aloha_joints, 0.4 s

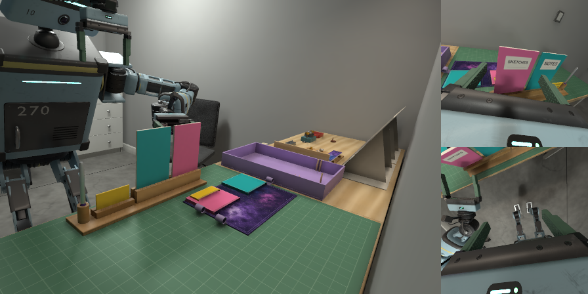R joints 157 -1 -86 72 -56 104 -102, 427 65 358, 0 0 -100, 0 -100 0, 110. L joints 100 74 -88 136 -18 -47 97, 548 251 165, 96 -27 -9, -27 -96 1, 110. Torso joints 351. Base. Camera 1197 -270 359, -65 71 -28, 72 69 10
[1.740, 1.290, -1.535, 2.373, -0.319, -0.828, 1.697, 1.00, 2.741, -0.012, -1.494, 1.253, -0.981, 1.808, -1.780, 1.00, 0.351, 0.000, 0.000, 0.000]

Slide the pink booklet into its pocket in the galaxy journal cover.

[1.661, 1.266, -1.533, 2.343, -0.520, -0.831, 1.799, 1.00, 2.740, -0.012, -1.494, 1.253, -0.981, 1.808, -1.780, 1.00, 0.351, 0.000, 0.000, 0.000]
